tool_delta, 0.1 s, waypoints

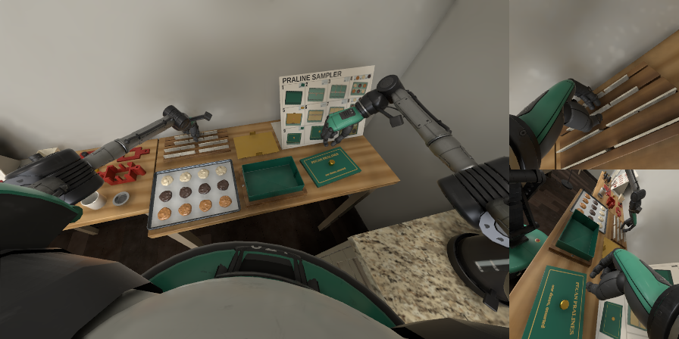R 276 462 427, 0 100 -1, -100 0 -4, 2, tips 15 34 124, 16 59 125, 6 43 75, -10 40 66, -22 39 60. L -272 569 566, 0 100 -1, 22 -1 -98, 15, tips 15 -32 124, 24 -62 125, 6 -62 125, -10 -40 66, -21 -39 60. Base. Head 8 56. Camera 610, 0 83 56, 100 0 0

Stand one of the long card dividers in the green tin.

R500500501501499500501t500499500i500501500m500500500r500501500l500500500 L500500507501500500500t500500500i500500501m501501499r500500500l500500501 B500500500 E499499
